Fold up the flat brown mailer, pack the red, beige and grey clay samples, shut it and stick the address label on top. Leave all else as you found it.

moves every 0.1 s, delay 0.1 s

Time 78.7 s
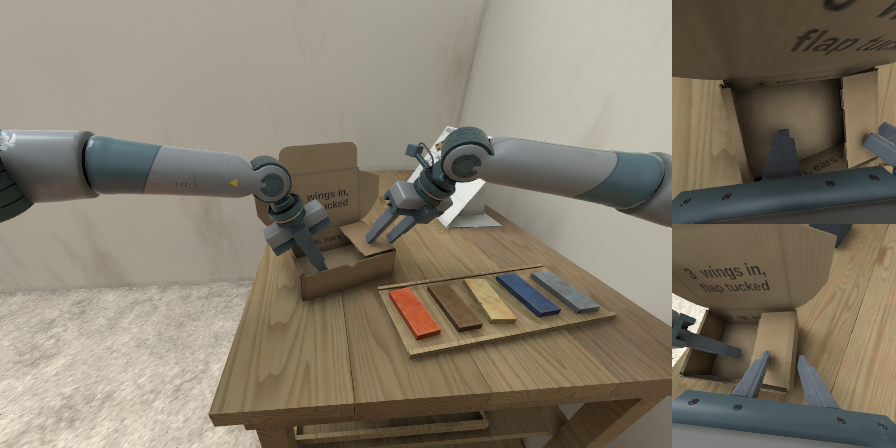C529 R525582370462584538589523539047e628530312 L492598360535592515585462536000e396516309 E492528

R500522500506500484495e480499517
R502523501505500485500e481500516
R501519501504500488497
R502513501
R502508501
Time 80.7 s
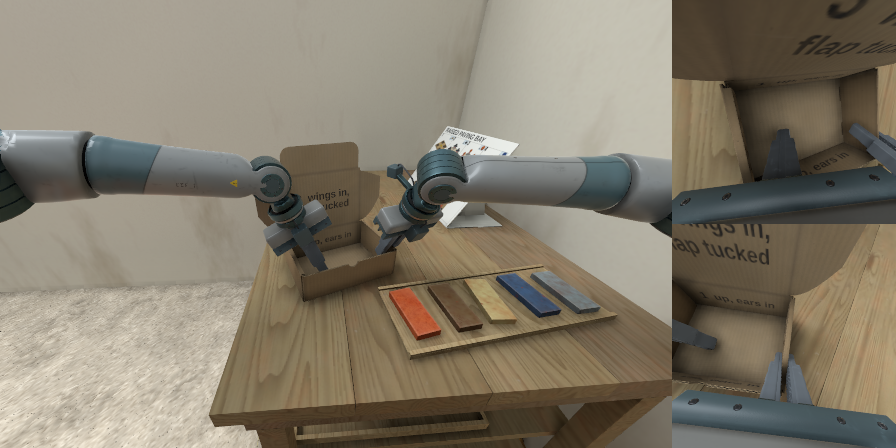C529 R528591372480587545592500540009e622528316 L493598360535592516585462537000e396516309 E492528

L501476503
L506458511500500501500e514491502
L512444519501500502500
R500498499 L516439523
L524444526501500502500
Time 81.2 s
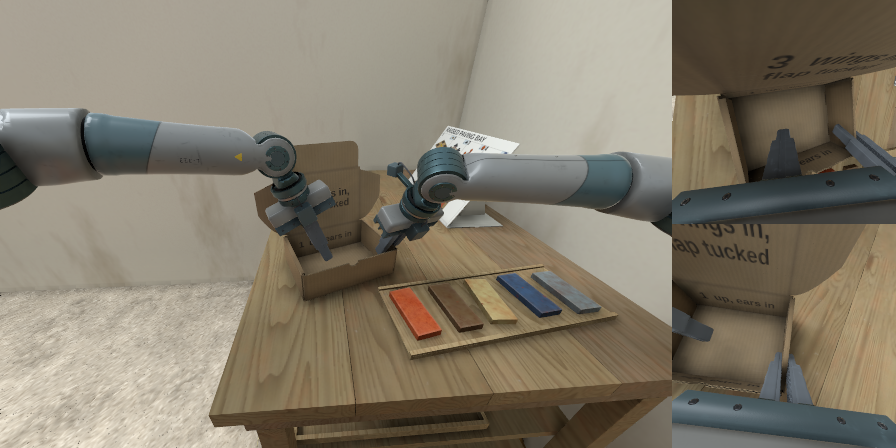C529 R528590372481587545592500540009e623527316 L495586364534593515585463537000e399511308 E492528

L535458528
L547474528501500501500
L556488528e564511521
L558500526e564516520
L553512523
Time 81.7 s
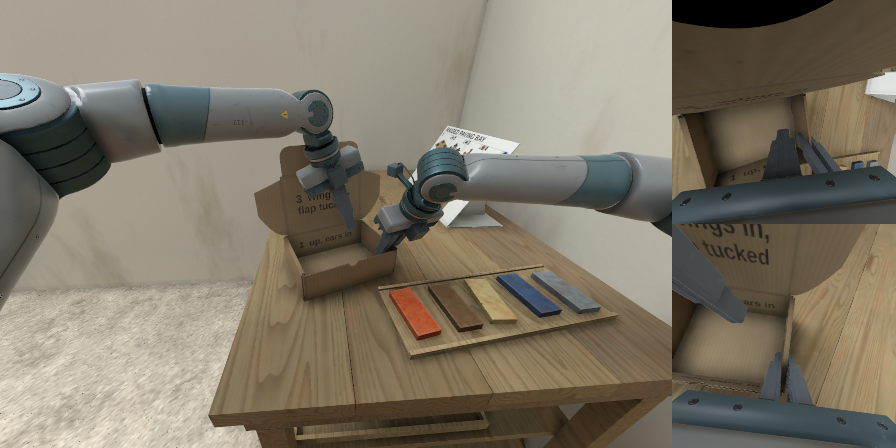C529 R528590372480587545592500540009e622527316 L511573375532594515586465536000e418507312 E492528

R499498499 L541521517
R498500500 L524524511
R498502500 L511523505
R499503499 L503522501
R499503499 L500519500
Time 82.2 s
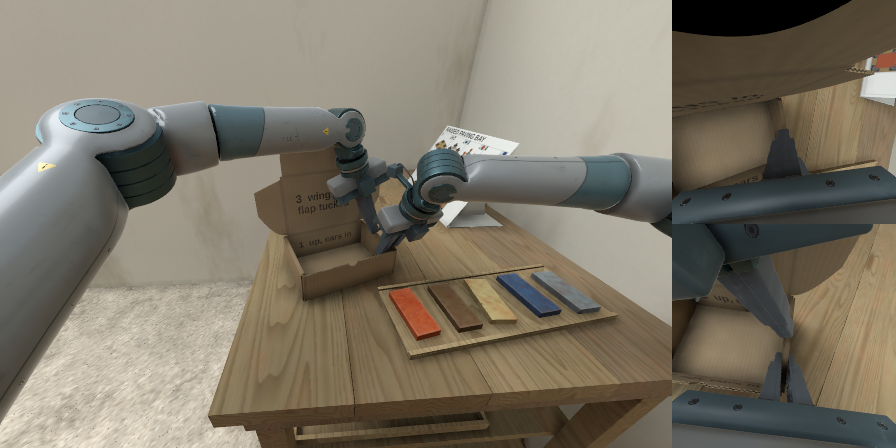C529 R528591372480587545592500540009e622528316 L523580380532593516586464536000e435513317 E492528

L500518500
R499503499500500500508
hold
hold
hold
